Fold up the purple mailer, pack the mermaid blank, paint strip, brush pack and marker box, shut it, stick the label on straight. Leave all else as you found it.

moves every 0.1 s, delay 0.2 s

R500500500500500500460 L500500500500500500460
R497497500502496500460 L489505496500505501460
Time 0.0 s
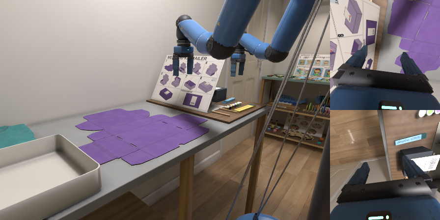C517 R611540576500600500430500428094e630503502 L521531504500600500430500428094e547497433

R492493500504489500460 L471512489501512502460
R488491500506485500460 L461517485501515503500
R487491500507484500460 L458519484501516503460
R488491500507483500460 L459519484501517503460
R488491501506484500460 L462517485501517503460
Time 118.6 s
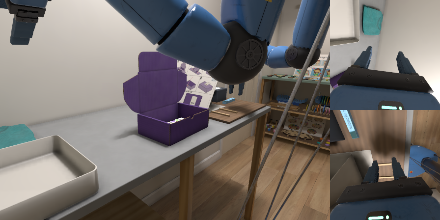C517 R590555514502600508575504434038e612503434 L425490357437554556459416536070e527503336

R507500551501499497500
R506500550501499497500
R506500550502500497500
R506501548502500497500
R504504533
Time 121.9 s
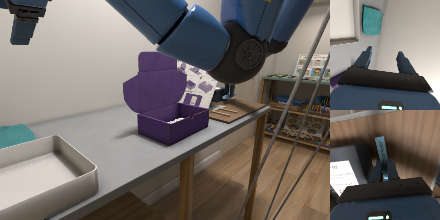C517 R592565543504599512574505433019e608497456 L425490357437554556459416536070e527503336

R484491451501500510500
R484492452501500509500
R483492452501500508500
R480492452501500508500
R478492453501500506500
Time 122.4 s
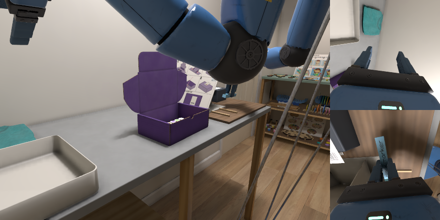C517 R583560516487598515572520434019e614504428 L425490357437554556459416536070e527503336

R476492455500500505500
R474493457
R472495458
R470496460500500500500
R467496461500500499500
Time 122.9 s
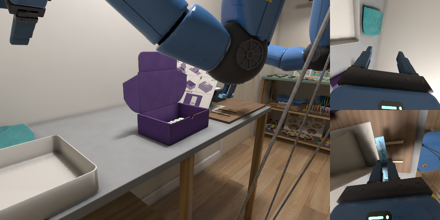C517 R570555491479596517570527434019e622504411 L425490357437554556459416536070e527503336

R465496462499500498500
R464496464498500496500
R463497466498500495500
R462498467498500494500
R461498468498500493500
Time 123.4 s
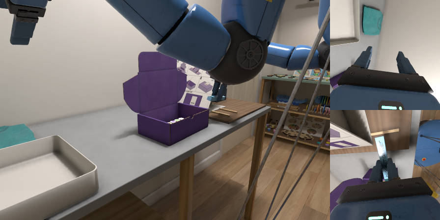C517 R554553472483597516571523434019e626504413 L425490357437554556459416536070e527503336

R460498469497500492500
R460498469497500492500
R460498469498500493500
R460497469498500493500
R460497469498500492500
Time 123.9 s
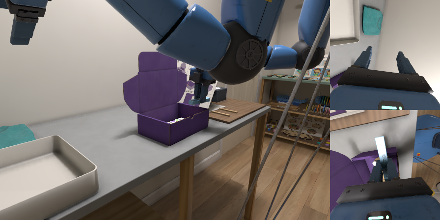C517 R530552452499599513574510433019e605504423 L425490357437554556459416536070e527503336

R469501475498500494500
R482506486499500497500
R493506494499500499500
hold
R501500500
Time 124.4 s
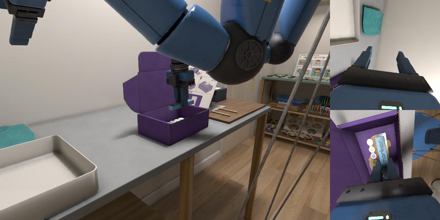C517 R515553440509599511574500433019e589500423 L425490357437554556459416536070e527503336

hold
hold
R499511501
R499527501500501500500
R500537501
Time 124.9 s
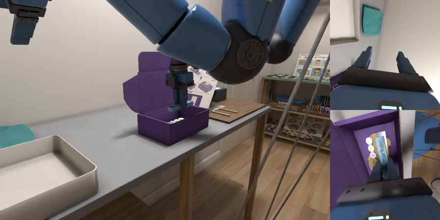C517 R514554440509599510574500433019e588500423 L425490357437554556459416536070e527503336

R500539501
R500529500
R500515500
R500506500
R500502500500500500510
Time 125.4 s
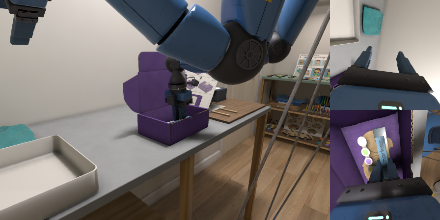C517 R514572440510599510574500432019e586499424 L425490357437554556459416536070e527503336

hold
hold
R501500500
hold
hold
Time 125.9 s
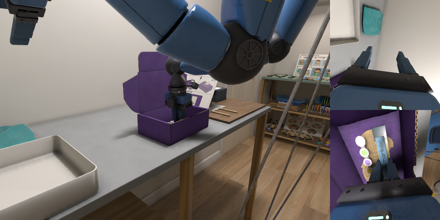C517 R514573440510599510574500432029e586499424 L425490357437554556459416536070e527503336

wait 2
R500478500 L513501517499500499500
R500456500500500500521 L526503533498500498500
R502450504499500501500 L531503539497500497500
R504451508498501503500 L532502539497500497500
R507457517495502507500 L531502539498501497500
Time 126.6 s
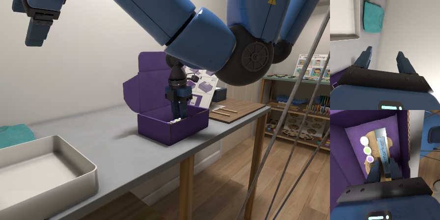C517 R514561440509599510574500432031e588500424 L432491366438557554457418538070e535504339

R510463527492503511500 L530503538498501497500
R512466532491504513500 L529504538498501497500
R513467533491504514500 L529503538498501497500
R514468534491504514500 L530503538498500497500
R513468534491504514500 L530503538498500497500
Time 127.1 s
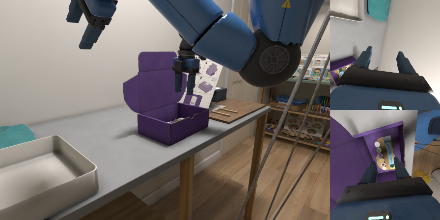C517 R519539453490599497569505428050e597502428 L449493388442563552453422542070e544505339

R512469535491505513500 L530503538497501497500
R511472536491505513500 L530503538497501497500
R510478539491506513500 L529503538498501497500
R508486541491508511500 L529503539498501497500
R504504541493511507500 L530503539498500497500
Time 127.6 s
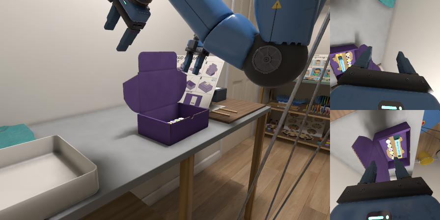C517 R526522473463591482561509421050e601502435 L466495409446569548449427546070e544505340

R500520537495512503500 L530503538498500497500
R499516523497508501500 L530503538498501497500
L530504537497501496500
L529503537497501496500
L527502534498501497500
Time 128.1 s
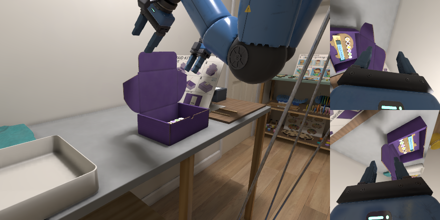C517 R527525490452585480546505411050e601501441 L483497431450574545446432550070e540504351

L517501521
L506500507
hold
R499500499
hold
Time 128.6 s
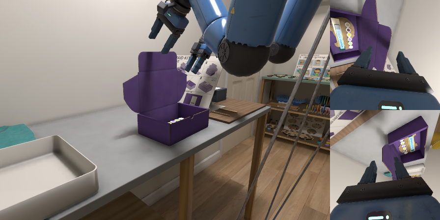C517 R527525490452585480546505411050e601501441 L492497443452577543444436552070e539502358

hold
hold
hold
L500500499
hold
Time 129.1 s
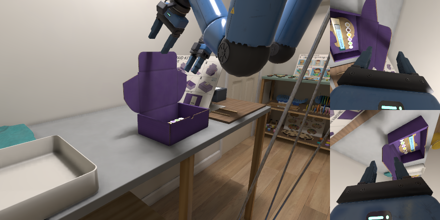C517 R527525490452585480546505411050e601501441 L492497443453577544444436552070e539502358

hold
hold
L491514505500499500500
L482529511500498500500
L480532514
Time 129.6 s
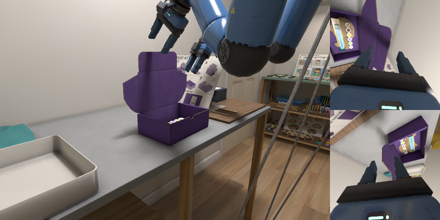C517 R527525490452585480546505411050e601501441 L491498443452576544444435552070e539503358

L483528513501499500460
L491521507503500503500
L500514500506500508460
L508510494510500511460
L512509489512500513460
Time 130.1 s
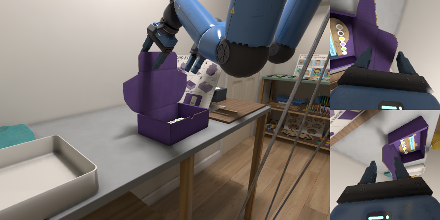C517 R527526490452585480546505411050e601501441 L483513449449574545445432549057e540503353

L513514487512500513490
L512517489512500514490
L509515491512500514490
L507511493513500514491
L505508495513500515500
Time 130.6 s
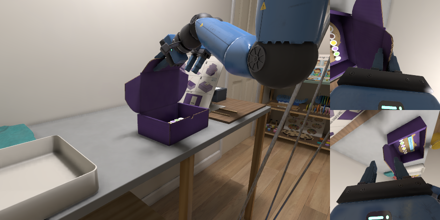C517 R527525490452585480546506411050e601501441 L490517443435550557462413533018e546505334

L503503498513500515500
L502502498513500515500
L502502498513500515497
L502503499513501515507
L502502500513501514500
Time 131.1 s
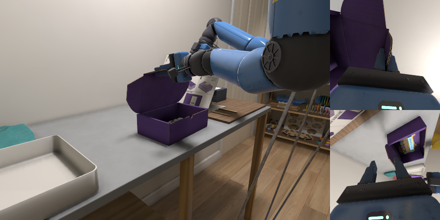C517 R527525490452585480546505411050e601501441 L492521441425516565488401511009e547503324

L502501499510501511500
L502500499506500507518
L499499500498500498500
L497498502491500489529
L495494503488500486500
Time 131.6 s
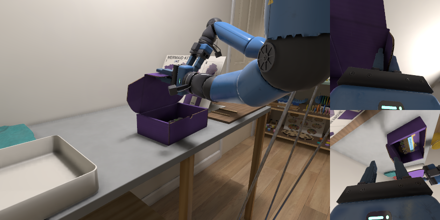C517 R527525490452585480546505411050e601501441 L493522440425488566509401492025e547504326

L494490504487500486516
L493488506487500486500
L492488508487500486500
L494488507487500486500
L498488504488500485500
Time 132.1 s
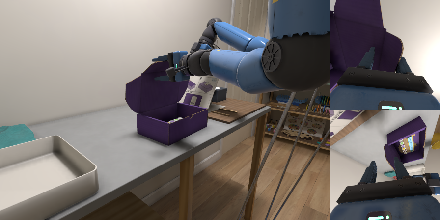C517 R527525490452585480546505411050e601501441 L489517443427523564483403515055e548504328

L504486498487500485500
L509483492487501486500
L511479487489500486500
L510477484491499485495
L502485484494499484500
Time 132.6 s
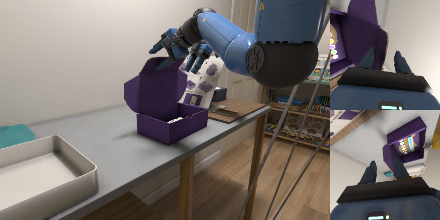C517 R527525490452585480546505411050e601501441 L490510443436553556460415535055e546505336

L492495485498499484500
L485501486500498484500
L482504486501498483500
L482506487501498483500
L482507487501498484500
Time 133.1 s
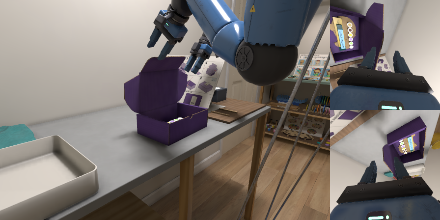C517 R527525490452585480546505411050e601501441 L488504434458575550435436541050e542504345

L482509488501498484500
L482512488501498483500
L482515489500498483500
L481518489500499484500
L481522490500500484500
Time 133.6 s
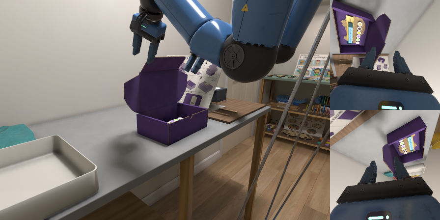C517 R527525490452585480546505411050e601501441 L478509427482584551416460537050e535503349

L481525490499500483500
L481526490499499483500
L482523491500499485500
L489514494500500491500
hold
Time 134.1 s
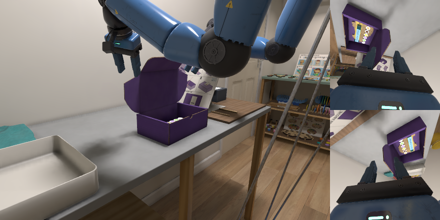C517 R527525490452585480546505411050e601501441 L468523421510586551407489536050e524501352

hold
hold
hold
hold
hold
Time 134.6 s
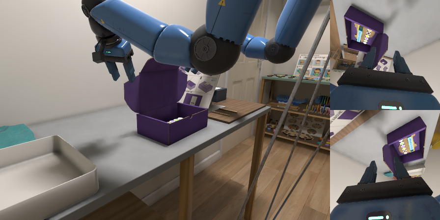C517 R527525490452585480546505411050e601501441 L466525420514585551407494536050e523501352

L500501501
hold
hold
hold
R493514494503499503500 L504514508502500503500
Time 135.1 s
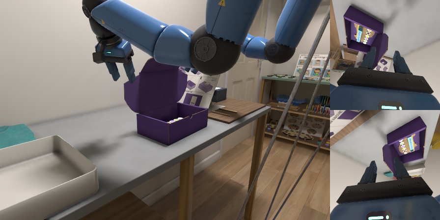C517 R527525490452585480546505411050e601501441 L466525421514585551407494536050e523501352

R485527488506499506500 L507527516504500506500
R486526488503501503500 L506527515502499503500
R490519492499504499478 L505520511499496498478
R497511494496510497500 L506511504498490496500
R503505493495516497466 L507504498498484496466
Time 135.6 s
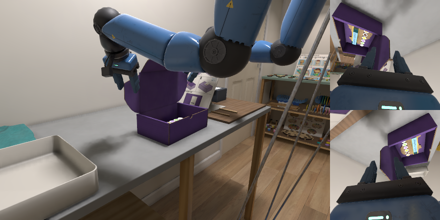C517 R521536486449584484544510411050e603502436 L469536427510584553406490534050e527502351

R506501491497518499500 L509500495499482497500
R507499489499518501460 L512499494501482499464
R506499488500518502468 L513499496502482500500
R502500486500517502475 L514500500502483499484
R500501487499517501500 L512501501502483499500
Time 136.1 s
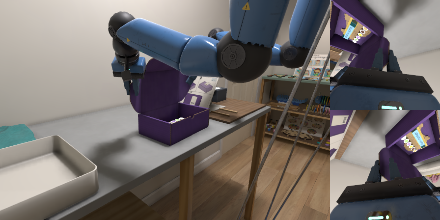C517 R524537482447585496516505401017e608504429 L473537424498585553400495505010e535504347

R499501489499518502500 L511501502502482500500
R499501490500518502500 L510501502502482500500
R499501490501517502500 L510501502502483500500
R498500491500517502500 L510500502502483500500
R498499492499518502500 L509500503502483500500
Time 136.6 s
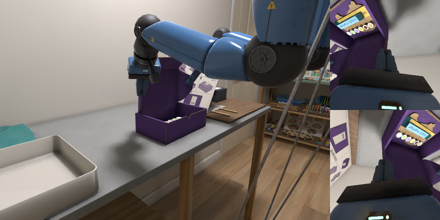C517 R524538475446583516478504403006e618505419 L479538425478583552406496467006e546505338

R497500493499518501500 L507500504501483499500
R496500494499517501500 L506500505501482499500
R496500494499517501500 L506500505502482499500
R496500494499517501500 L505500505502483499500
R496499494499516501500 L505500505501485499500
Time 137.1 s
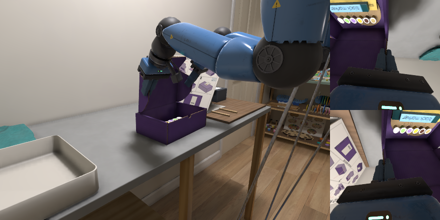C517 R523538472453582532446502416006e621505418 L483538427462582543423498436006e548505335

R497500495500513502500 L505500503502487500500
R502504494505507507500 L506505498506493505500
R508509492510502511500 L508509494510498511500
R510510491512500514500 L511510491512500514500
R511511491513500514500 L511512490512500514500
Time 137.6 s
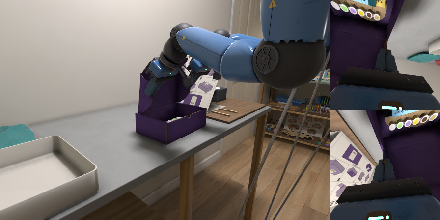C517 R523540469452575546431500428006e627504416 L486540427449575543436501423006e550504330

R510512492513500514500 L509513491512500514500
R508513494513500514500 L507514493512500514500
R506514495512500513500 L506514494512500514500
R505513495511500512500 L506514495511500513500
R506513495511500512500 L505514495510500512500
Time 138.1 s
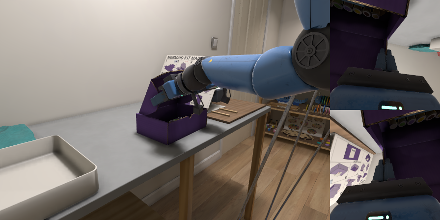C517 R527546465437549560431499428006e641501415 L490546423433549556436502423006e553501316

R505513496510500512500 L504514496510500511500
R503509497507500508500 L504510498508500508500
R500504499503500504500
R499500500
hold
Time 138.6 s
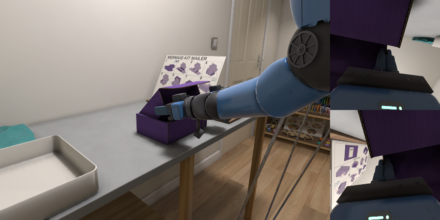C517 R530552463429524566432497427006e642501417 L493552421426524563435503424006e550501315

R500500500500500500516
R499500501
hold
R500499500
R504497497500500499500
R516492488
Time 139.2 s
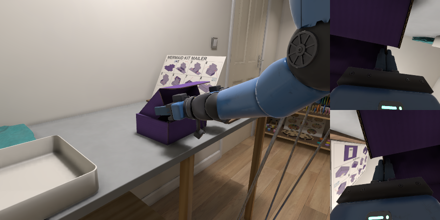C517 R529552463429524566432497427021e642501417 L493552421426525563435502424006e550501314

R531486479499500499500
R538479481499499497500
R536472490500496494500 L500500500500500500500
R529468499502494491500
R522466505504492489500
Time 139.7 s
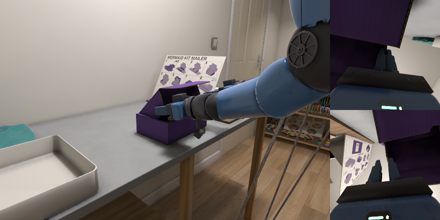C517 R545543455429530563434501425022e660494422 L493552421426525563435502424006e550501314

R516467500505490489540
R511472486507489489540
R506480475509489488540
R499489473508489488540
R492494477507489488540
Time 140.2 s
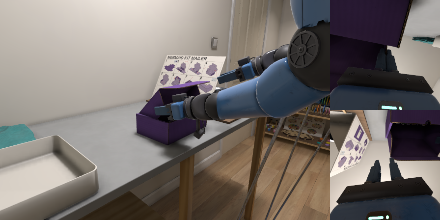C517 R553527449425540554451523416042e675484423 L493552421427525563435502424006e550501314

R487496482506489487538
R484496485505489486500
R482496488504489486500
R481497490504489486500
R481498492504489486500
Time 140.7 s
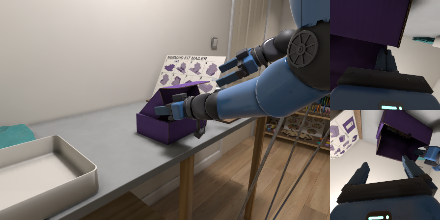C517 R547524440427553542478541411094e668488429 L493552421427525563435502424006e550501314

R480499494503489485500
R480498496503489485500
R480498496503489485500
R480498496503489485500
R480498496503489485500
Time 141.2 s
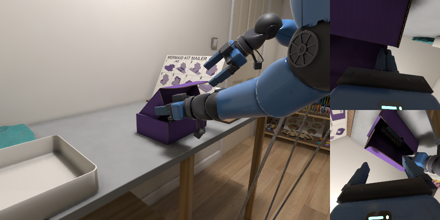C517 R536523436437570532510548413094e651498421 L493552421427525563435502424006e550501314

R479498497503489486500
R479498497503489486500
R480498497503490485500
R480497498503490485500
R480497498503489485500
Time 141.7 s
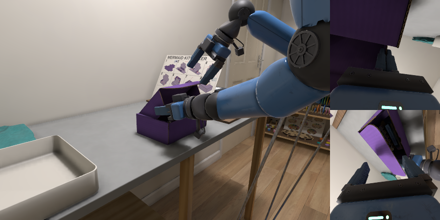C517 R524522434453585525541546421094e625504420 L493552421427525563435502424006e550501314

R480497498503489485500
R481497497502490486500
R483499498502491488500
R488504499502494491500
R494506499501497495500
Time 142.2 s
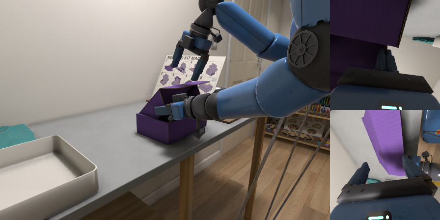C517 R514521433471593522565536433094e604504420 L493552421427525563435502424006e550501314

hold
R500501500
hold
hold
R500508500
